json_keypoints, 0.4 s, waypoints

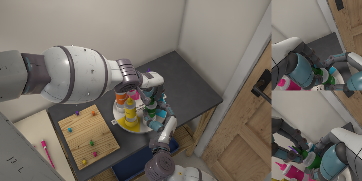R 610 66 936, 92 33 -20, 34 -94 -1, 39, tips 22 27 153, 34 88 155, 9 87 155. L 623 71 997, -1 -1 -100, -58 81 0, 18, tips 21 -37 153, 34 -76 155, 9 -75 154. Base. Camera 129 215 1757, 58 -10 -81, -18 -98 -1
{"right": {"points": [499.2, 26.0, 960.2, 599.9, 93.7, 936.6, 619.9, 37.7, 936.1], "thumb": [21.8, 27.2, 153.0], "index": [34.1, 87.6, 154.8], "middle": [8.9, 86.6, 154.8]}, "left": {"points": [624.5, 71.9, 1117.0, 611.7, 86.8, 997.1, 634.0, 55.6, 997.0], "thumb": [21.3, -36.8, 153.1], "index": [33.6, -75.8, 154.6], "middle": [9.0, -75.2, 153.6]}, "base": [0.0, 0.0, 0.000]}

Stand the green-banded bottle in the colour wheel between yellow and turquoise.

{"right": {"points": [500.2, 26.9, 959.7, 603.2, 87.7, 935.6, 618.3, 45.6, 935.4], "thumb": [20.6, 45.6, 149.1], "index": [32.9, 77.1, 152.6], "middle": [8.8, 77.4, 152.3]}, "left": {"points": [626.3, 71.8, 1116.8, 620.2, 81.4, 996.8, 627.7, 60.2, 996.8], "thumb": [22.3, -48.8, 150.1], "index": [32.6, -70.3, 153.1], "middle": [9.0, -71.6, 152.1]}, "base": [0.0, -0.1, 0.000]}
